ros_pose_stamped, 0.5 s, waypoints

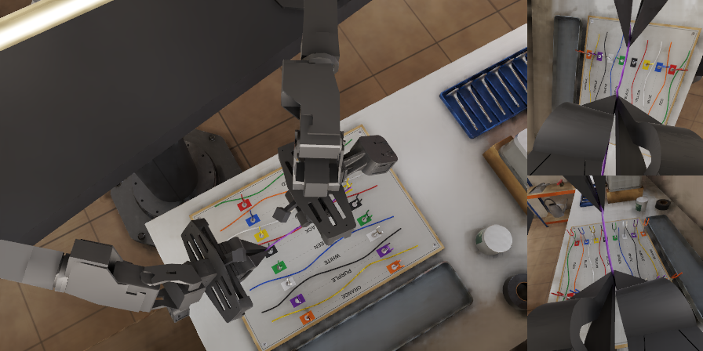R 484 7 936, 20 75 -63, 98 -15 14, 1. L 494 90 981, 19 -13 -97, -95 24 -21, 1. Camera 578 -54 1692, -24 18 -95, 63 78 -1
right_pose: {position: {x: 0.4839, y: 0.0074, z: 0.9363}, orientation: {x: -0.664, y: -0.612, z: -0.364, w: 0.230}}
right_gripper: {position: 0.0007}
left_pose: {position: {x: 0.4943, y: 0.0900, z: 0.9813}, orientation: {x: -0.608, y: 0.786, z: -0.110, w: 0.033}}
left_gripper: {position: 0.0012}

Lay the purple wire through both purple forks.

right_pose: {position: {x: 0.4840, y: 0.0075, z: 0.9361}, orientation: {x: -0.664, y: -0.612, z: -0.363, w: 0.230}}
right_gripper: {position: 0.0000}
left_pose: {position: {x: 0.4940, y: 0.0894, z: 0.9825}, orientation: {x: -0.589, y: 0.803, z: -0.061, w: 0.070}}
left_gripper: {position: 0.0000}
